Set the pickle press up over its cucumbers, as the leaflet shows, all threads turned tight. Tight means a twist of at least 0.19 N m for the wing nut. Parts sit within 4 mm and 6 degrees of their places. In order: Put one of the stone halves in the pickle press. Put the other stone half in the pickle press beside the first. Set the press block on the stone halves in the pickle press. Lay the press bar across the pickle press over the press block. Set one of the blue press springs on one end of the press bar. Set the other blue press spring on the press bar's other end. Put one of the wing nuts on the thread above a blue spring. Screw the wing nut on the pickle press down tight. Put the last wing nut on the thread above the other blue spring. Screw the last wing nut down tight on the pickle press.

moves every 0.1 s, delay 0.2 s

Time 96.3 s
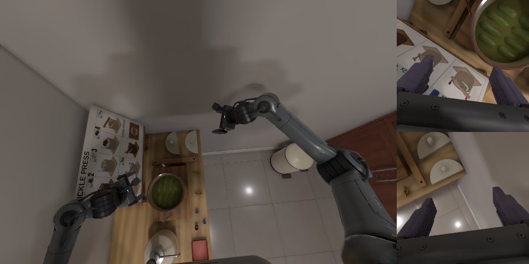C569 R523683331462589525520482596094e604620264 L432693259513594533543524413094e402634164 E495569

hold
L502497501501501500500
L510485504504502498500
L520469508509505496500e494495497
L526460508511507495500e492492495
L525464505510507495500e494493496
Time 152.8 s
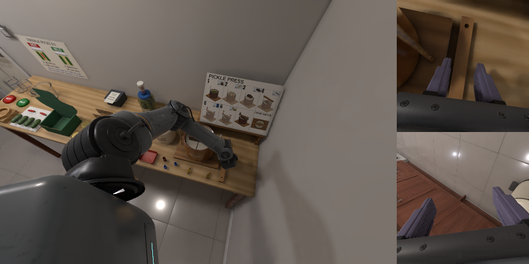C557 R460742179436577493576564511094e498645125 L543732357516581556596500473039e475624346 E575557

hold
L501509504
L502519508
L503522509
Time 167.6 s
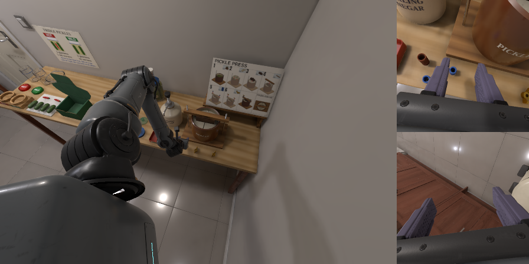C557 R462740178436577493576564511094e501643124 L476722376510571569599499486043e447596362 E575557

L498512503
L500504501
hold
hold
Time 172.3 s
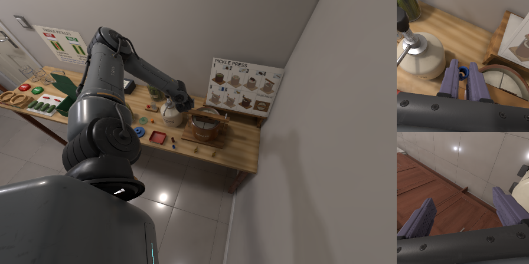C557 R462740178436577493576564511094e501643124 L483680417501570571600500499017e434568364 E575557

L500506500
L500506500
L500505500
L500505500
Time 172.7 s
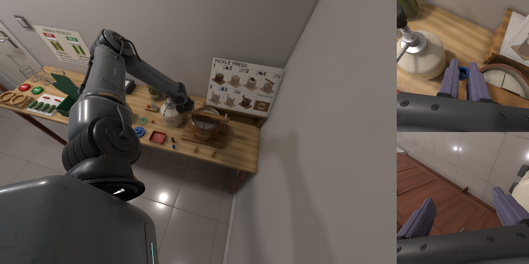C557 R462740178436577493576564511094e501643124 L483683417501570571600500499017e435570365 E575557

L500505500
L500506500
L500506500
L500505500
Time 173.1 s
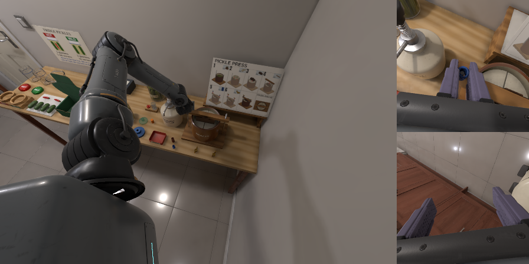C557 R462740178436577493576564511094e501643124 L483685417501570571600500499017e436571365 E575557

L500505500
L500505500
L500506499
L500506499
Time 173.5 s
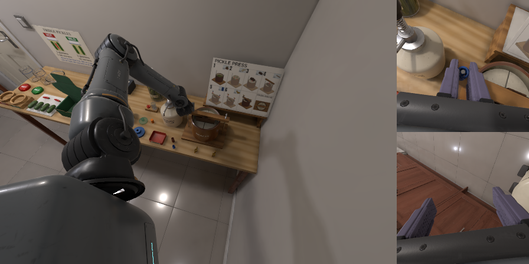C557 R462740178436577493576564511094e501643123 L483688417501570571600500499017e437573365 E575557

L500505500
L499505501
L499506500
L500504499
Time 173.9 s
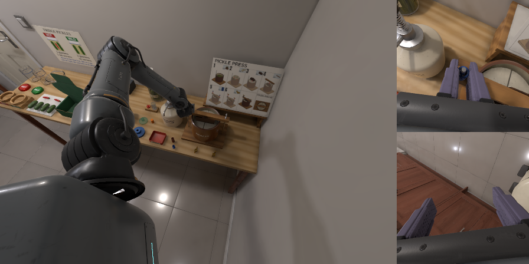C557 R462740178436577493576564511094e501643124 L483690417501570571600500499017e438575365 E575557

hold
L501501500
hold
hold
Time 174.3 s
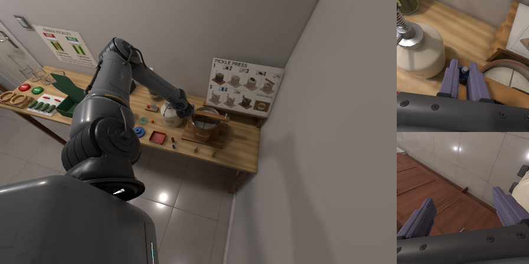C557 R462740178436577493576564511094e501643123 L482692417501570571600500499017e438576365 E575557

hold
L500500500500500500514
hold
hold
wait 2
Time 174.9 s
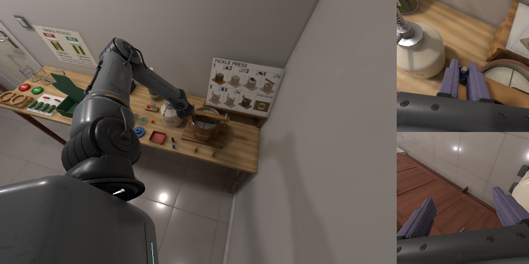C557 R462740178436577493576564511094e501643123 L483692417501570571600500499017e439576365 E575557

hold
L500498500
L500489498
L500481497
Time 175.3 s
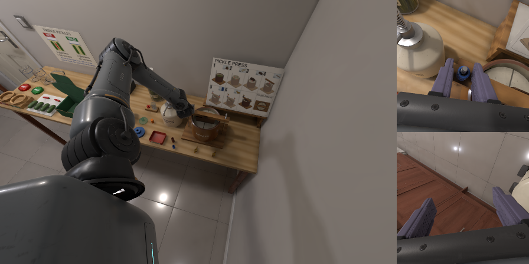C557 R462740178436577493576564511094e501643124 L483692417501570571600500499031e439576365 E575557

L500479497
L500483497
L500490499
hold
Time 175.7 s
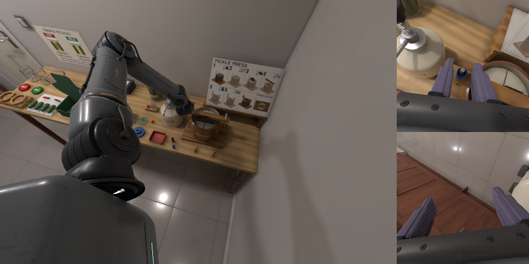C557 R462740178436577493576564511094e501643123 L483684415501570571600500499031e436571365 E575557

L500500500
hold
L500501500
R500497500e500496500 Le502500500
R500491500e500491500 Le504498501
R500488500e500487500 Le505497501
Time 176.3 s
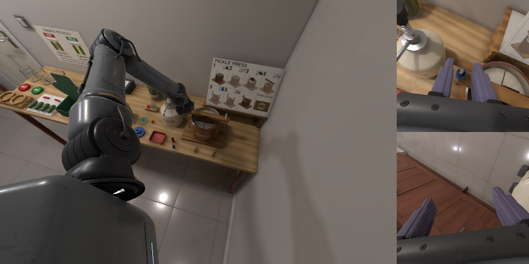C557 R462740178436577493576564511094e501643124 L483683415501570571600500499031e435570365 E575557

R500487500e500486501 Le506497501
R500487500e500487500 Le506496501
R500490500e500490500 Le505497501
R500495500e500494500 L499500500
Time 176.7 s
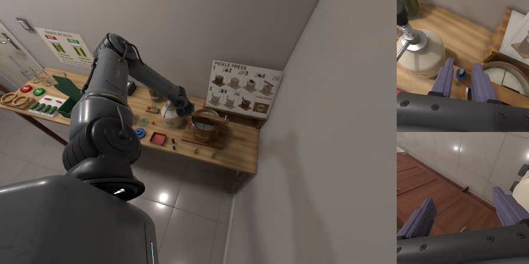C558 R463737182436577493576564511094e501640127 L484685419501570571600500499031e438570369 E575557

L500499500
hold
hold
L497499489
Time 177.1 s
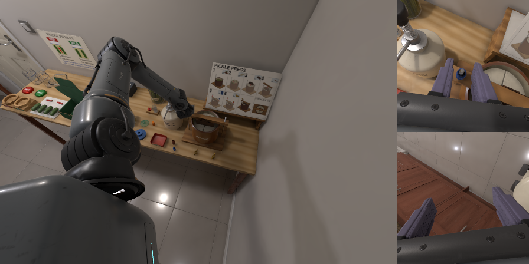C558 R463741181436577493576564511094e501643126 L484691418501570571600500499031e439575368 E575557

L494499478
L490506468
L487513462
L484522458
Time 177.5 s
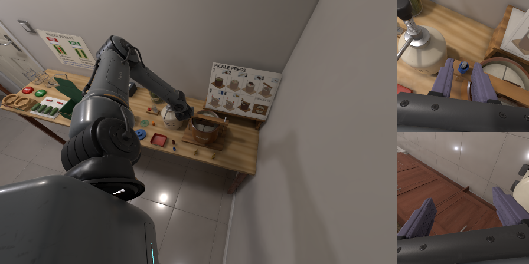C558 R463741180436577493576564511094e501643126 L482691413501570571600500499031e438574368 E575557

L482528459500500500511
L481533460
L480535462
L480536465e511531496
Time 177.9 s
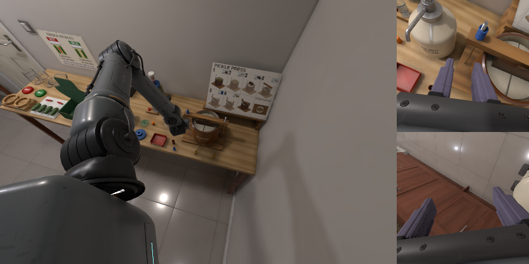C558 R463741181436577493576564511094e501643126 L476699395501570571600500499031e439579367 E575557

L479537467
L479539470
L476540474
L482540485
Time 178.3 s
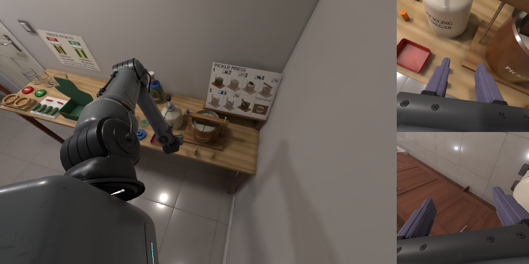C558 R463741181436577493576564511094e501643126 L467715380501570571600500499042e444593366 E575557

L490537496
L496529502
L499520505
L500510504
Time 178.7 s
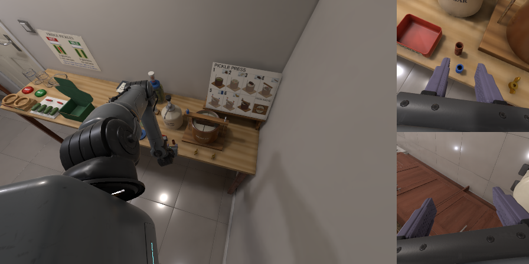C558 R463740180436577493576564511094e501643126 L459733373501570571600500499042e448608360 E575557

hold
hold
hold
hold
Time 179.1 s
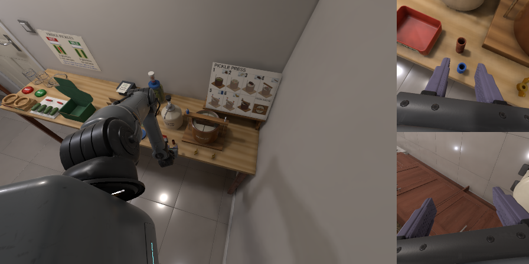C558 R463740181436577493576564511094e501643126 L459738374501570571600500499042e448613357 E575557

L501510504
L502519508
L502522509
L501521509
L500519508499500500500
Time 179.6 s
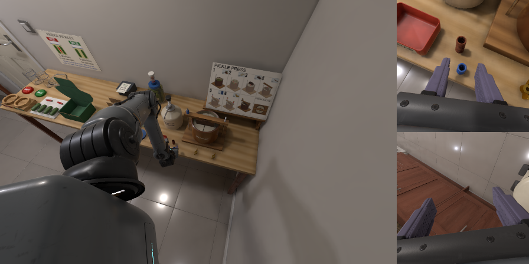C558 R463741180436577493576564511094e501643126 L459743376501570571600500499042e449616355 E575557

L500515507499500500460
L500509505500500500460
L500504502500500500460
hold
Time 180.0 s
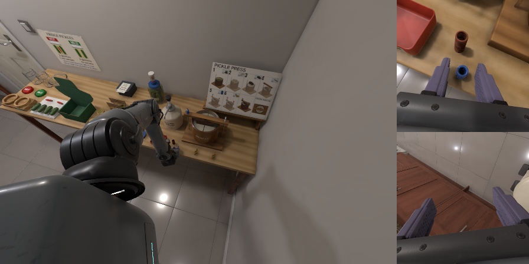C558 R463740180436577493576564511094e501643126 L459751379501571571600500499042e450622351 E575557

L500500500500500500460
hold
hold
hold
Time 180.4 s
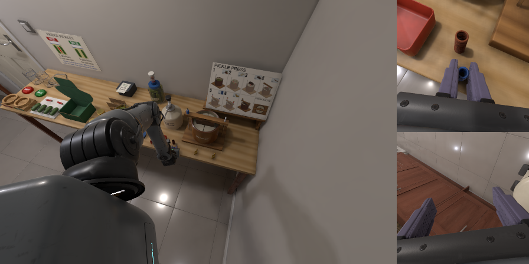C558 R463741181436577493576564511094e501643126 L459752380501571571600500499018e451623350 E575557

hold
L501491499
L503481499
L509473502
L516468501
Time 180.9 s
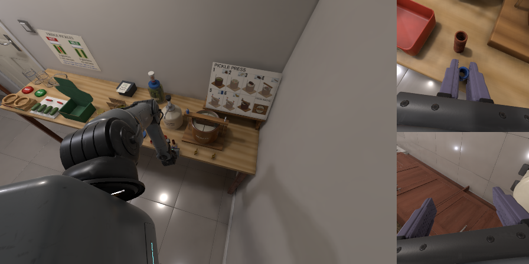C558 R463740180436577493576564511094e501643126 L460749379501571571600500499017e450622351 E575557

L522462502
L525458504
L528457505
L530458506
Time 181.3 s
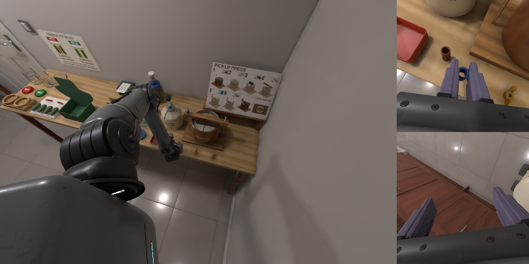C558 R463740180436577493576564511094e501643126 L467734380501571571600500499017e449610359 E575557

L532459507
L534461508
L535463508
L536464508
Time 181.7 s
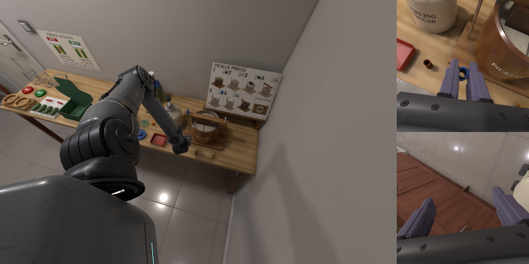C558 R463740181436577493576564511094e501643126 L481715383501571571600500498017e446597365 E575557

L538465510
L539468511e513499501
L540471512
L542472512
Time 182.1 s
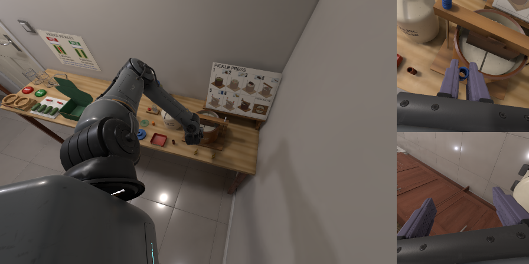C558 R463740180436577493576564511094e501643126 L498699387501571571600500498017e447591366 E575557

L543475513
L545478515
L546482517
L546487517
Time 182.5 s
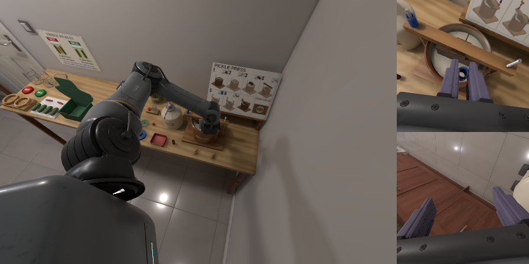C558 R463741180436577493576564511094e501643126 L517687392501571571600500499017e454594366 E575557

L543495517
L539501517
L528507513
L516511508
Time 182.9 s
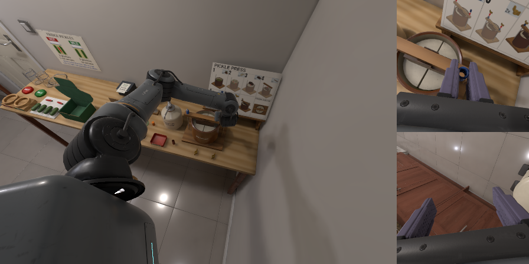C558 R463741180436577493576564511094e501643126 L536683400500571570600500499017e466599364 E575557

L506509503
hold
hold
hold
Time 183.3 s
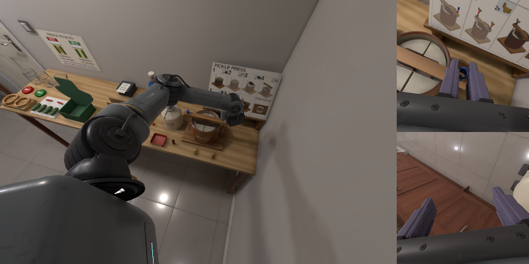C558 R463741180436577493576564511094e501643126 L543687403501571571600500499017e473602361 E575557

hold
L500502501501500500500
L499504502
L499506501
L500506500
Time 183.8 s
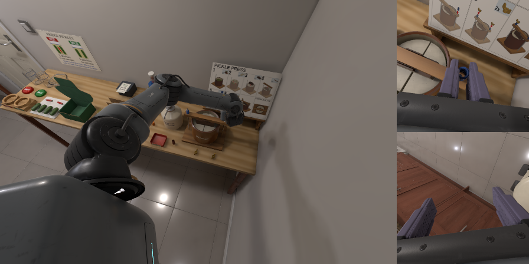C558 R463741181436577493576564511094e501643126 L543687403501570571600500499017e473602361 E575557

L500505500
L500505500
L500506500
L500506500
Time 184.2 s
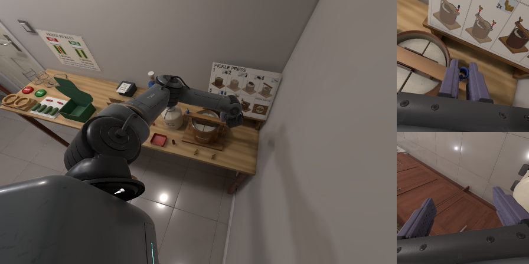C558 R463741180436577493576564511094e501643126 L542689404501570571600500499017e473603361 E575557

L500505500
L500505500
L500506499
L500506500
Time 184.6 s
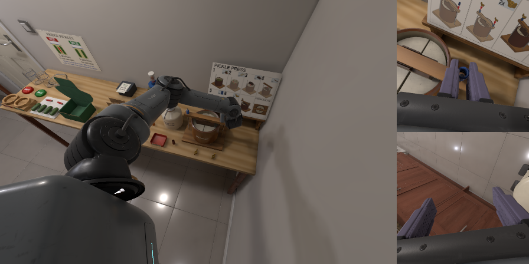C558 R463741181436577493576564511094e501643126 L542692404501570571600500499017e473604361 E575557

L500505500
L500505500
L500506500
L500506500
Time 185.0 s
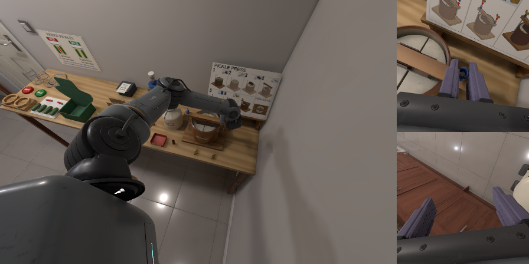C558 R463741181436577493576564511094e501643126 L543694404501570571600500499017e474605360 E575557

L500505500
L499505500
L500506500
L500506500
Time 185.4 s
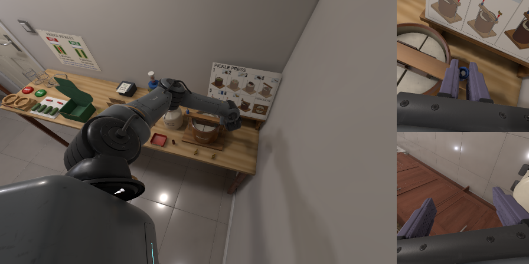C558 R463741180436577493576564511094e501643126 L543697404501570571600500499017e475606359 E575557

L500505499
L500504500
hold
hold
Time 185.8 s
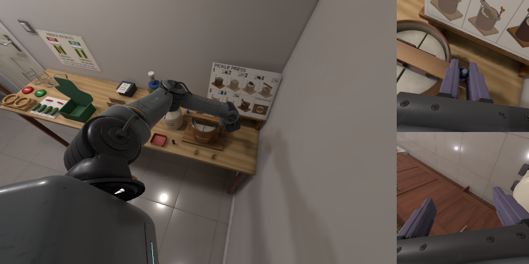C558 R463741180436577493576564511094e501643126 L542699403501570571600500499017e475607359 E575557

hold
hold
L499501500500500500514
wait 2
L500500500
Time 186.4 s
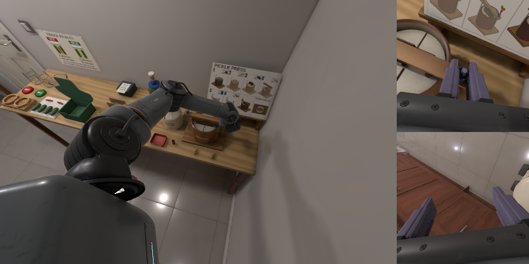C558 R463741181436577493576564511094e501643126 L543700404501570571600500499017e475607359 E575557

hold
hold
L500495499
L500485498
L500480497
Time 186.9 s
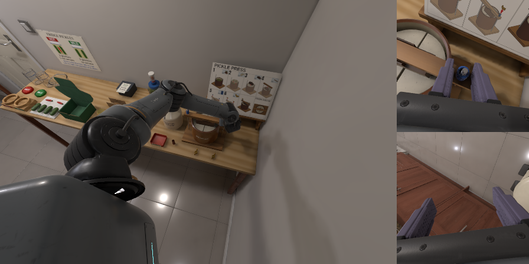C558 R463741181436577493576564511094e501643126 L542700404501570571600500499031e475607359 E575557

L500480497
L500486497
L500494499
hold
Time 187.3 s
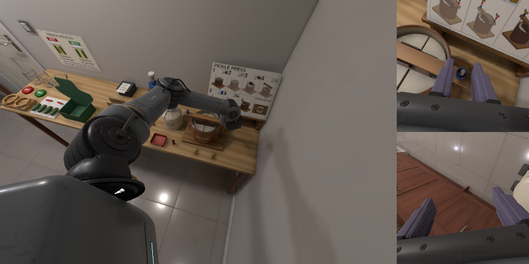C558 R463741180436577493576564511094e501643126 L542692402501570571600500498031e473604360 E575557

hold
hold
hold
R500502500 L500499500
R500506500e500507500 Le502502502
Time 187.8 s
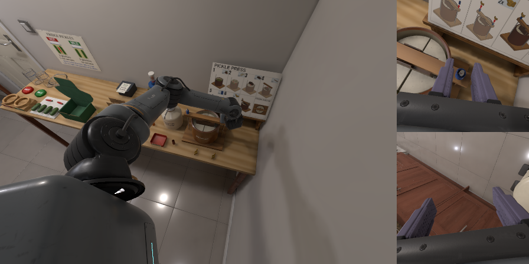C558 R463741180436577493576564511094e501643126 L542691402501570571600500499031e473604361 E575557

R500511500e500512499 Le501506503
R500514500e500515499 Le499510503
R500515500e500516499 Le498512502
R500517500e500518500 Le498513502
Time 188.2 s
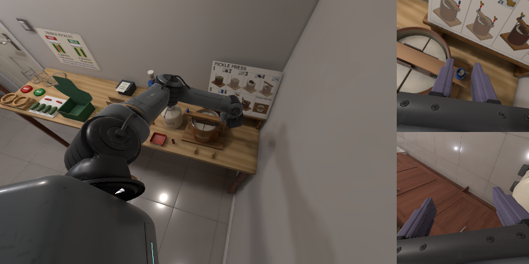C558 R463739182436577493576564511094e501641127 L542686403501570571600500498031e473600363 E575557

R500517500e500517500 Le499513502
R500516500e500516500 Le500512502
R500513500e500514500 L500500500e500510501
R500510500e500510500 Le500508501
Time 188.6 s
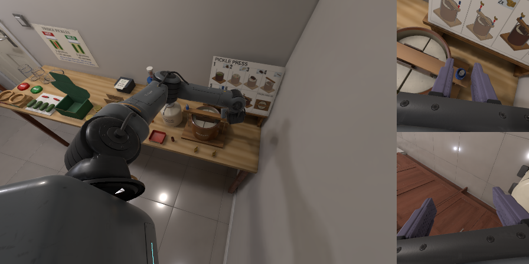C558 R458744181436577493576564511094e497646127 L538683403501570571600500499031e467602364 E575557

R500506500e500505500
hold
hold
L501501500
